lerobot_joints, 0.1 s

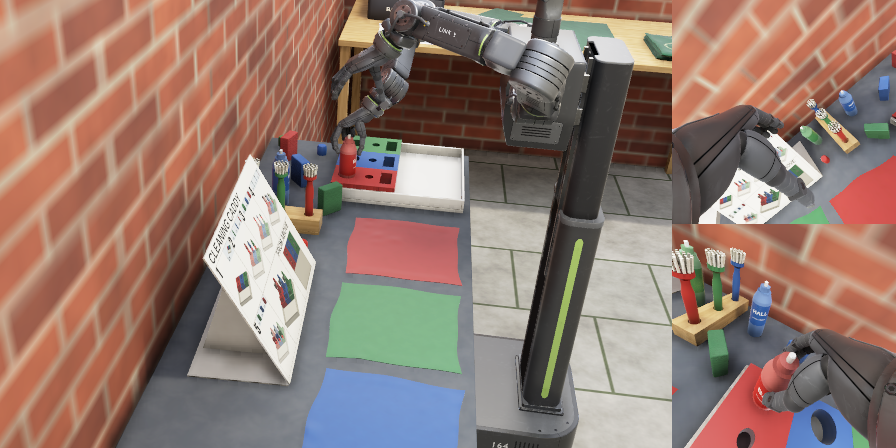R joints 95 25 -112 112 -136 56 -68, 504 28 122, -1 33 -94, 100 2 -1, 42, tips 14 11 105, 20 66 105, 5 66 105, -9 36 47, -18 35 43. L joints -2 119 24 117 103 -64 39, 454 315 387, 0 0 -100, -100 0 0, 81, tips 13 10 103, 18 -89 104, 3 -90 105, -11 -90 102, -24 -88 86. Torso joints 760. Base. Camera 292 1920 996, 11 -86 -50, -99 -15 4
{"right_j1.pos": 95.1, "right_j2.pos": 25.3, "right_j3.pos": -111.6, "right_j4.pos": 111.7, "right_j5.pos": -136.5, "right_j6.pos": 56.1, "right_j7.pos": -68.1, "right_grip.pos": 52, "right_thumb_x.pos": 13.7, "right_thumb_y.pos": 11.4, "right_thumb_z.pos": 104.6, "right_index_x.pos": 20.1, "right_index_y.pos": 65.6, "right_index_z.pos": 105.2, "right_middle_x.pos": 5.1, "right_middle_y.pos": 65.6, "right_middle_z.pos": 105.4, "right_ring_x.pos": -8.9, "right_ring_y.pos": 36.0, "right_ring_z.pos": 46.9, "right_little_x.pos": -18.5, "right_little_y.pos": 34.7, "right_little_z.pos": 42.5, "left_j1.pos": -2.4, "left_j2.pos": 119.1, "left_j3.pos": 24.2, "left_j4.pos": 116.7, "left_j5.pos": 102.8, "left_j6.pos": -63.9, "left_j7.pos": 39.4, "left_grip.pos": 100, "left_thumb_x.pos": 12.6, "left_thumb_y.pos": 10.4, "left_thumb_z.pos": 103.3, "left_index_x.pos": 17.7, "left_index_y.pos": -89.0, "left_index_z.pos": 104.2, "left_middle_x.pos": 3.4, "left_middle_y.pos": -89.5, "left_middle_z.pos": 105.2, "left_ring_x.pos": -10.6, "left_ring_y.pos": -90.1, "left_ring_z.pos": 102.1, "left_little_x.pos": -23.7, "left_little_y.pos": -87.9, "left_little_z.pos": 85.7, "t1.pos": 760.0, "forward.pos": 0.0, "left.pos": 0.0, "turn_left.pos": 0.0}

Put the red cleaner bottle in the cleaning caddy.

{"right_j1.pos": 95.2, "right_j2.pos": 25.3, "right_j3.pos": -111.6, "right_j4.pos": 111.6, "right_j5.pos": -136.3, "right_j6.pos": 56.1, "right_j7.pos": -68.3, "right_grip.pos": 64, "right_thumb_x.pos": 13.7, "right_thumb_y.pos": 3.3, "right_thumb_z.pos": 104.6, "right_index_x.pos": 20.1, "right_index_y.pos": 72.6, "right_index_z.pos": 105.2, "right_middle_x.pos": 5.1, "right_middle_y.pos": 73.6, "right_middle_z.pos": 105.4, "right_ring_x.pos": -8.9, "right_ring_y.pos": 36.0, "right_ring_z.pos": 47.9, "right_little_x.pos": -18.5, "right_little_y.pos": 33.7, "right_little_z.pos": 44.5, "left_j1.pos": -2.4, "left_j2.pos": 119.1, "left_j3.pos": 24.2, "left_j4.pos": 116.7, "left_j5.pos": 102.8, "left_j6.pos": -63.9, "left_j7.pos": 39.4, "left_grip.pos": 100, "left_thumb_x.pos": 12.6, "left_thumb_y.pos": 10.4, "left_thumb_z.pos": 103.3, "left_index_x.pos": 17.7, "left_index_y.pos": -89.0, "left_index_z.pos": 104.2, "left_middle_x.pos": 3.4, "left_middle_y.pos": -89.5, "left_middle_z.pos": 105.2, "left_ring_x.pos": -10.6, "left_ring_y.pos": -90.1, "left_ring_z.pos": 102.1, "left_little_x.pos": -23.7, "left_little_y.pos": -87.9, "left_little_z.pos": 85.7, "t1.pos": 760.0, "forward.pos": 0.1, "left.pos": -0.1, "turn_left.pos": 0.0}
